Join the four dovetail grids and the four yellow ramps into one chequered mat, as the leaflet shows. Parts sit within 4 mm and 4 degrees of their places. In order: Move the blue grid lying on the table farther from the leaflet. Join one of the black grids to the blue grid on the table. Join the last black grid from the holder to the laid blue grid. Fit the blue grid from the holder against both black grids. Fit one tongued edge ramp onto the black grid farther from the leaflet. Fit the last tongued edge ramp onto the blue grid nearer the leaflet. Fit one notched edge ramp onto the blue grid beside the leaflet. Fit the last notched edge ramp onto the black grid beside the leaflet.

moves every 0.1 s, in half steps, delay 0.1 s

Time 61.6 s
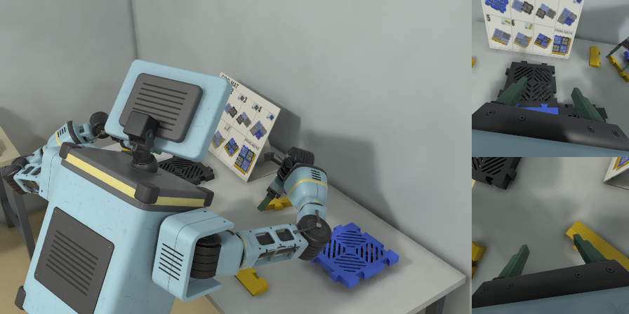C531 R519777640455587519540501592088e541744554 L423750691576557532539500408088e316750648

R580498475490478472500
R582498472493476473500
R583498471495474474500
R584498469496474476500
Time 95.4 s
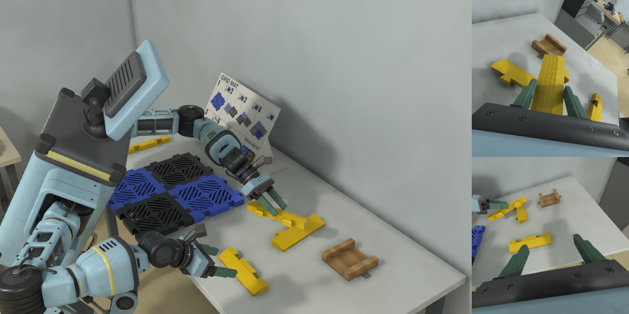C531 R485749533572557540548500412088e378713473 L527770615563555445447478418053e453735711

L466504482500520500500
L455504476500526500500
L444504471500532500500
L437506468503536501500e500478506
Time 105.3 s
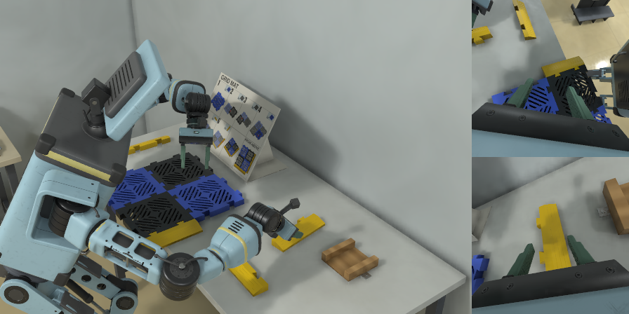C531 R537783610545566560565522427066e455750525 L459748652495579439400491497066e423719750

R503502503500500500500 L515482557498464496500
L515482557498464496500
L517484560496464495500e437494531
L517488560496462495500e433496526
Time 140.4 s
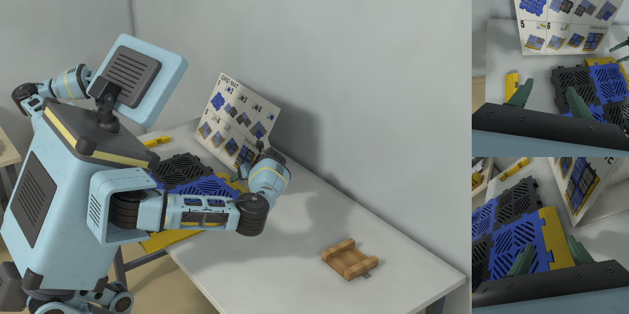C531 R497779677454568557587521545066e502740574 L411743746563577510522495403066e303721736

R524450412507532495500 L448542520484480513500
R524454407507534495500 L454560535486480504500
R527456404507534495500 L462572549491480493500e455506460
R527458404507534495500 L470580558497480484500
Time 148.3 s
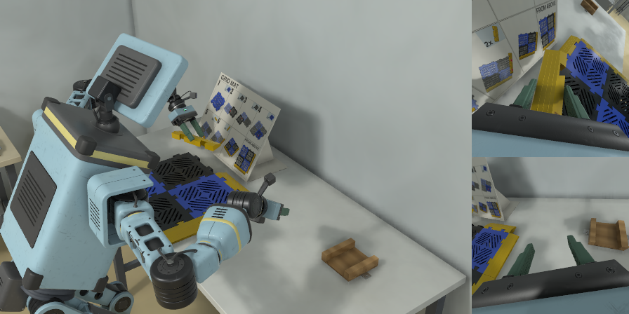C531 R522749591544558569584500446066e457720488 L457769736550567445443478421054e352725753

L530540479501536502500
L525544483500532500500
L522542486500528500500
L516536491500520500500
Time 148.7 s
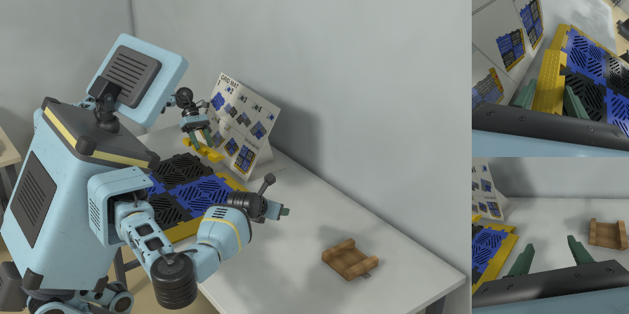C531 R522749591544558569584500446066e457720488 L463778731534567434425477438054e368730752

L510528493502514499500
L506520498502508499500
L504510498500504500500
L502504499500502500500
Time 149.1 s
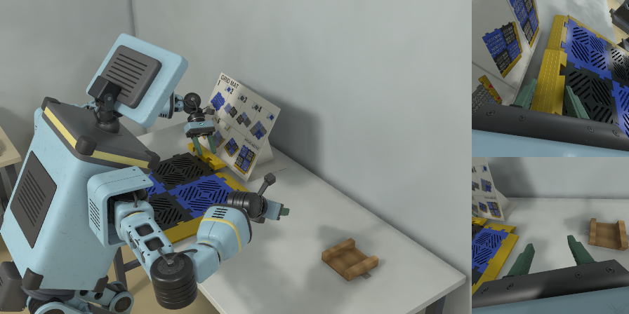C531 R522749591544558569584500446066e457720488 L465783730528567431419478446054e376733749

hold
hold
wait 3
L499500498
L500502494498502501500
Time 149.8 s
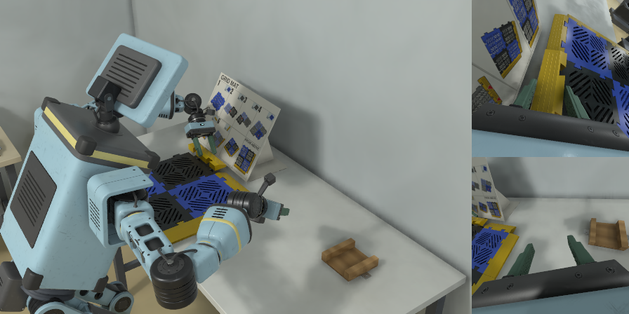C531 R522749591544558569584500446066e457720488 L465784730528567431419478446054e377734749

L501506491
L501508491
L500510496e500498500
L499512498e504500500
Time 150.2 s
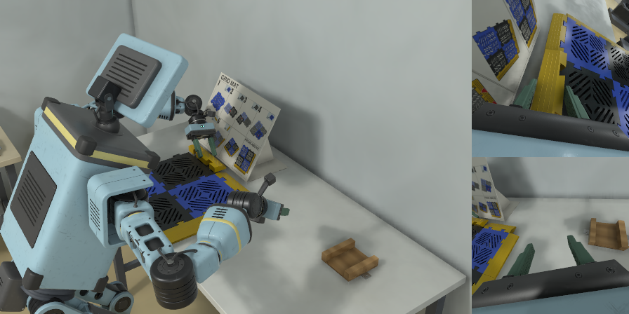C531 R522749591544558569584500446066e457720488 L465785728527566430418477447054e377734749

L502512499499502498500e504502498
L500512500e504506498
hold
L502502499500500500494
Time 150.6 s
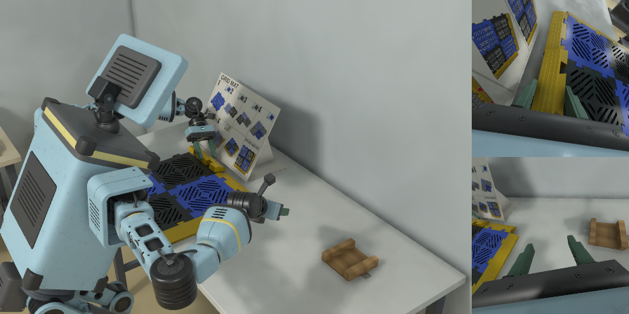C531 R522749591544558569584500446066e457720488 L465787728527566430418478448052e378735749

hold
hold
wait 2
L498498501503500497500
L497496499506500493500
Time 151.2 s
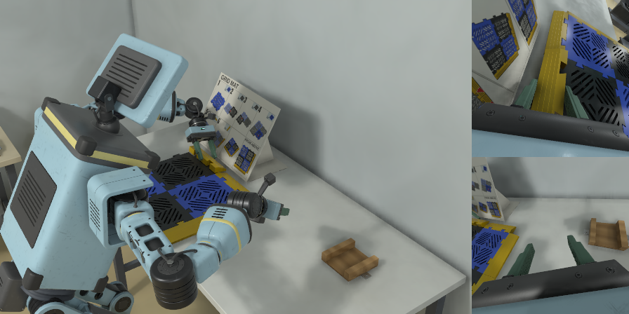C531 R522749591544558569584500446066e457720488 L465787728527566430417479448052e377735749

L497492497507500486500
L494488496510500483500
L485490491510500483500
L479492485507500486500
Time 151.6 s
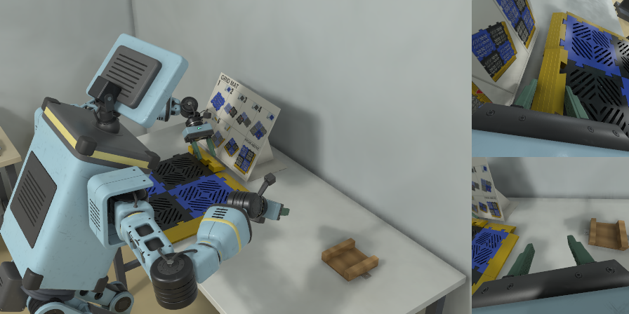C531 R522749591544558569584500446066e457720488 L464785728533568434416490447052e372734750

L467496479503500492500
L461500475
L465504478
L473508483
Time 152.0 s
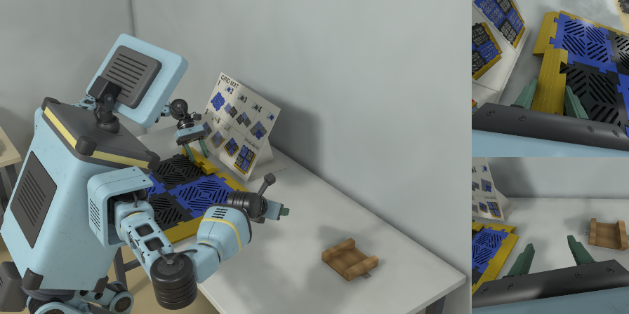C531 R522749591544558569584500446066e457720488 L457785723537568436416496446052e362733752

L485510491
L495508498
L500504500
L500502500
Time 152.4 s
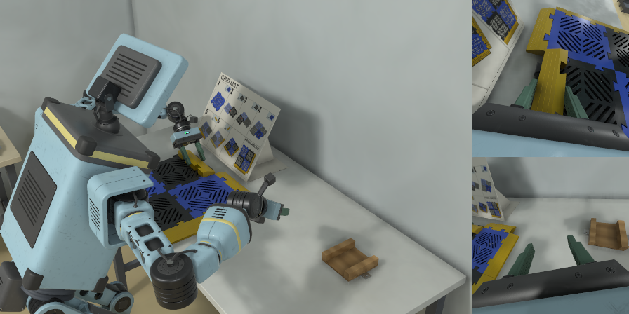C531 R522749591544558569584500446066e457720488 L455786721537568436416495446052e359734752

hold
hold
L500502500500500500514
hold
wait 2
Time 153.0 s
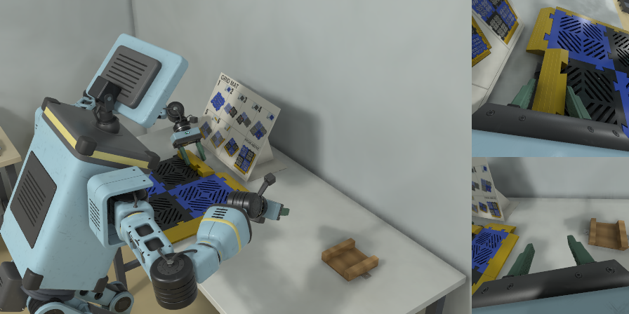C531 R522749591544558569584500446066e457720488 L454787721537568436416496446065e359734752

hold
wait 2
L500498500499500503500
L500496500497500508500
L501494502493500514500
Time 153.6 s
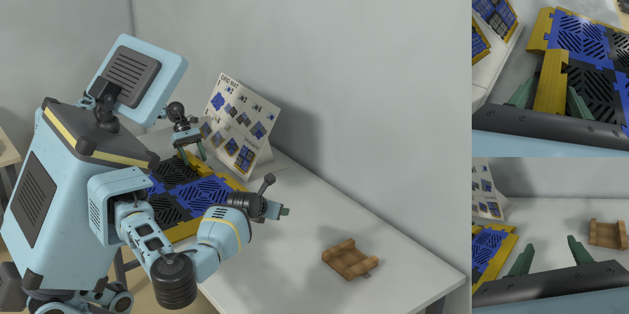C531 R522749591544558569584500446066e457720488 L454786721536568436416494446066e359734752

L503494501492500517500
L503494501492498517500
L501494502493500514500e519490499
L500496500495500509500
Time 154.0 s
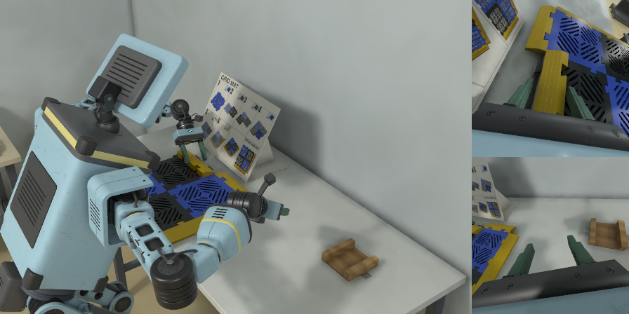C531 R522749591544558569584500446066e457720488 L455785721528567432418481447066e364734752

L500498500498500505500
hold
hold
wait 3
L497502497
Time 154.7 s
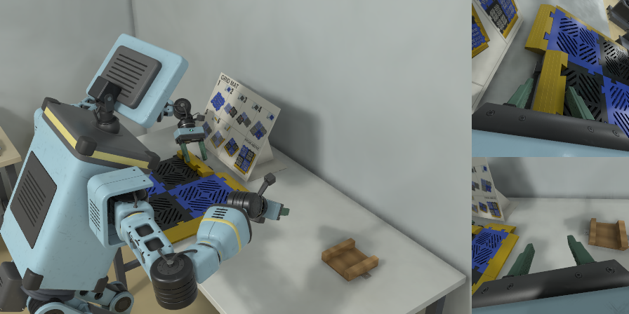C531 R522749591544558569584500446066e457720488 L455785721526567431418477447066e366732752

L496502495500498500494
hold
L499500498500500500494
hold
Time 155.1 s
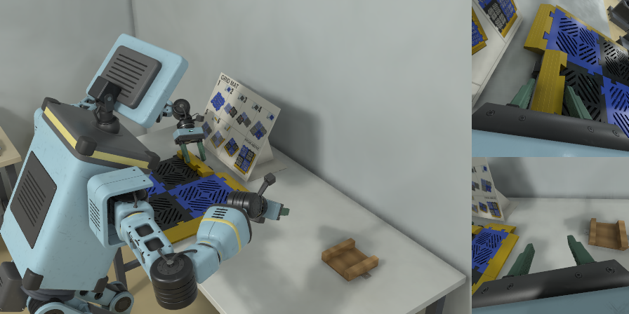C531 R522749591544558569584500446066e457720488 L454785721527567431419477447055e365732752

L500500500500500500494
hold
L500500500500500500494
L500498500
L501494502
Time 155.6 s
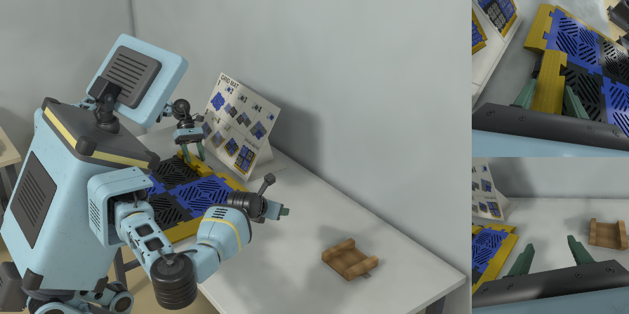C531 R522749591544558569584500446066e457720488 L454785721526567431418477447054e365732752

L506488504
L515486509
L526490515
L535496522
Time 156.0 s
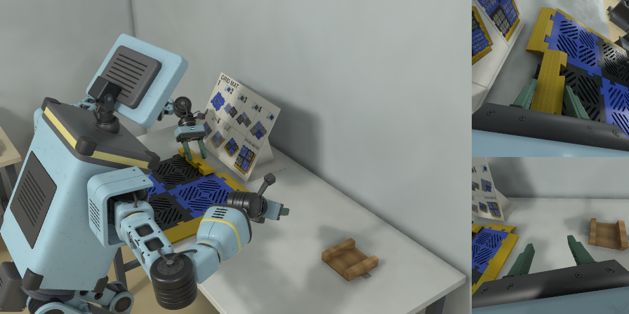C531 R522749591544558569584500446066e457720488 L456783722526567431418477447054e366732752

L540500527
L536502524
L527500517
L515500509
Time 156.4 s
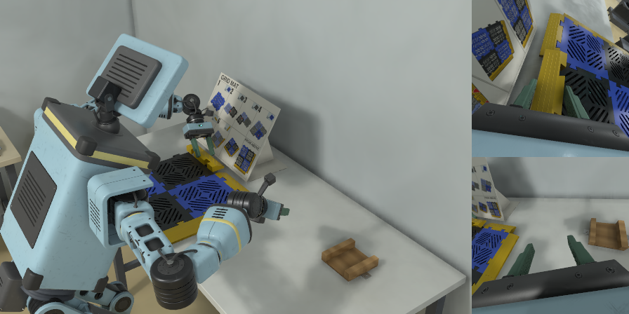C531 R522749591544558569584500446066e457720488 L464783727526567431418477447054e375733750

L506500504
hold
hold
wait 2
L500504500
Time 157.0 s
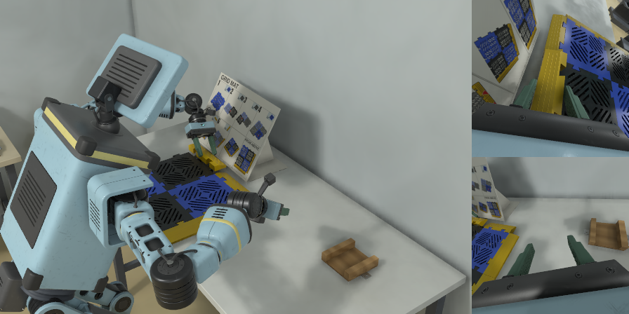C531 R522749591544558569584500446066e457720488 L465783728526567431418477447054e377733749

L499506498500502500500
L499508498
L502506499
L502504499
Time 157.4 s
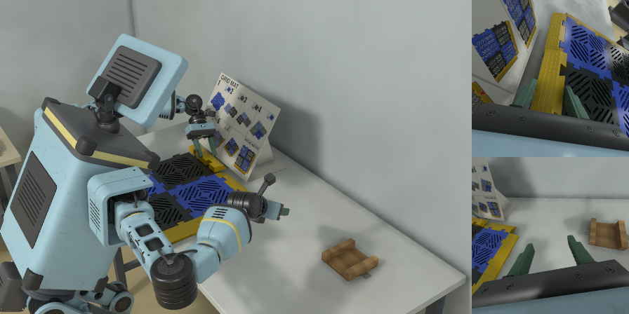C531 R522749591544558569584500446066e457720488 L465784728526567431418477448054e377734749

hold
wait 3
L500502500
L500504500
L500508500
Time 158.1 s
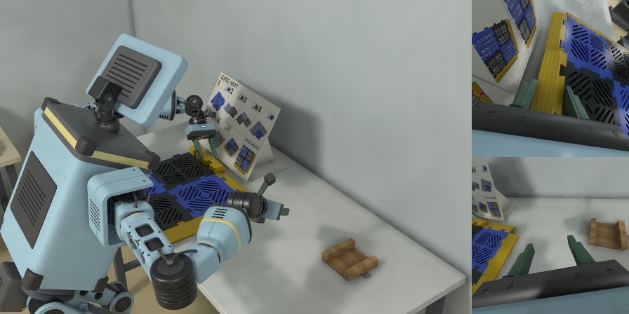C531 R522749591544558569584500446066e457720488 L465785728526567431418477448054e378734749

L500510500
L499508498500498500500
L499506498
L498502501
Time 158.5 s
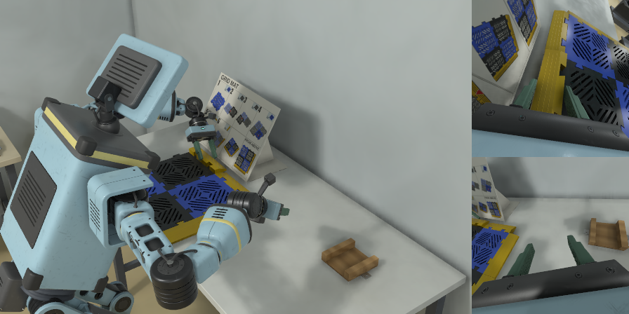C531 R522749591544558569584500446066e457720488 L465787728526567431418477447054e377735749

hold
hold
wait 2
L500504500
L499508498
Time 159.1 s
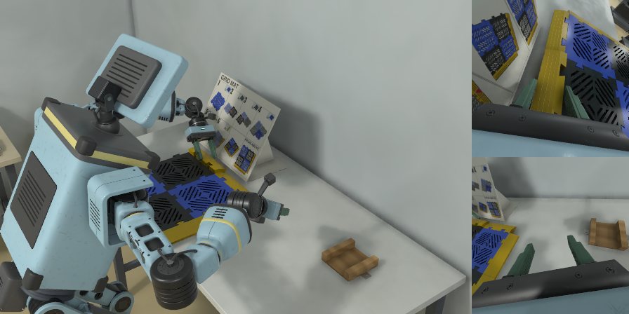C531 R522749591544558569584500446066e457720488 L465787728526567431418477447054e377735749

L499510498
L500510500
L500506500
hold
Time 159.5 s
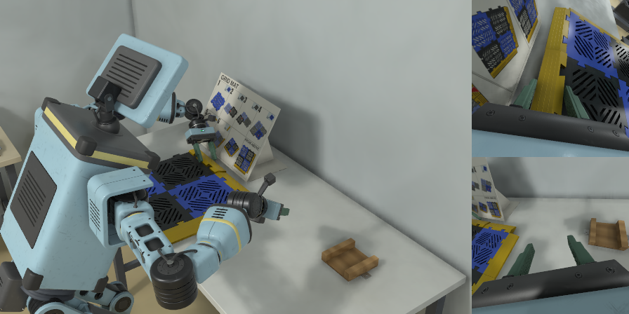C531 R522749591544558569584500446066e457720488 L465789728526567431418477447054e377736749

hold
L500500500500502500512
hold
hold
hold
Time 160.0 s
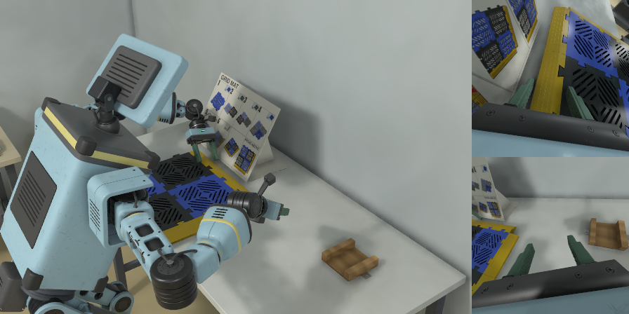C531 R522749591544558569584500446066e457720488 L465789728526567431418477448066e378736749

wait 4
L499498503
L498494505
L495486515
L492476523
L490466528
